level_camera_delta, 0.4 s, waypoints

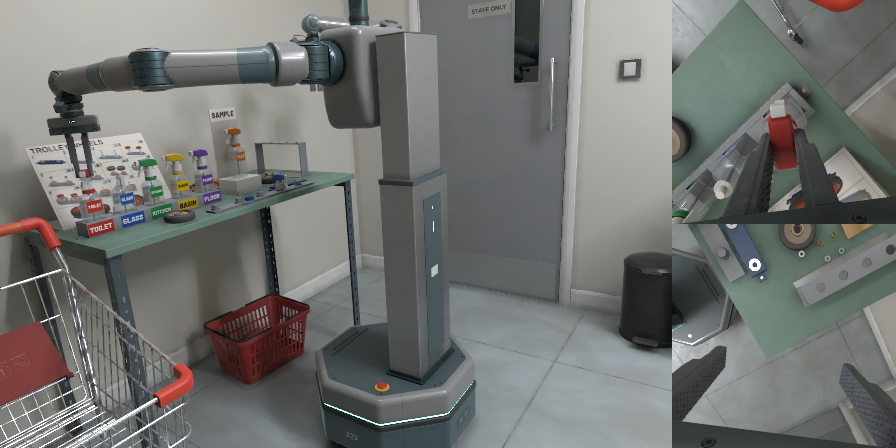R -83 5 2229, 0 100 0, -27 0 96, 125. L -766 193 1487, 0 100 0, -95 0 -30, 23. Base. Camera 1222, -2 26 96, 100 8 0

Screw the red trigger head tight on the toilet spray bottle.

R500500500 L499501501501578501478 B500500500
